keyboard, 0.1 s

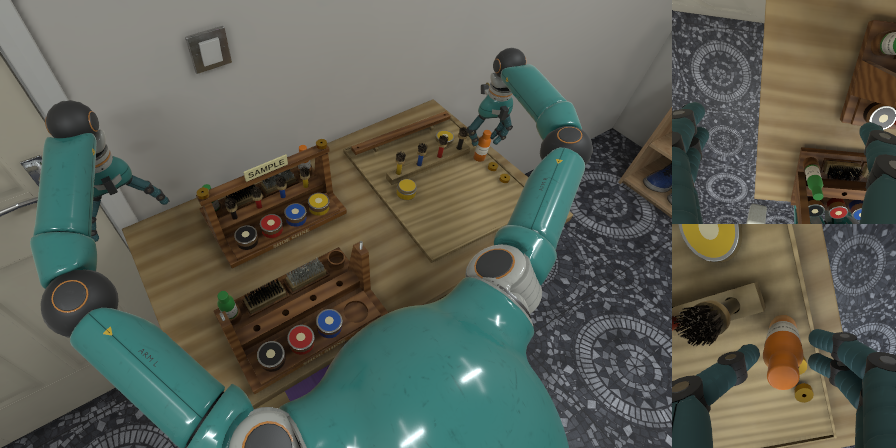R 411 844 956, 1 100 0, 96 -1 27, 41, tips 0 -30 146, 12 29 147, -12 29 146. L -428 699 571, 1 100 0, 82 0 58, 126, tips 0 75 145, 12 -74 147, -12 -74 147. Base. Camera 924, -1 79 61, 100 1 0

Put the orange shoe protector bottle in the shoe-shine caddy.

R> a1 f1 x9 thumb 0 1 0 index 0 -1 0 middle 0 -1 0
